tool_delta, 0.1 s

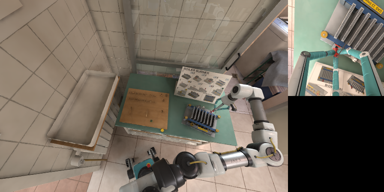R 615 872 374, 0 100 -1, -90 1 44, 7, tips 0 -8 197, 10 5 199, -9 4 199. Base. Camera 988, -1 86 50, 100 1 0

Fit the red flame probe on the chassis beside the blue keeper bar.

R500499518500499500505t500513495i474490488m525490488 B500500500
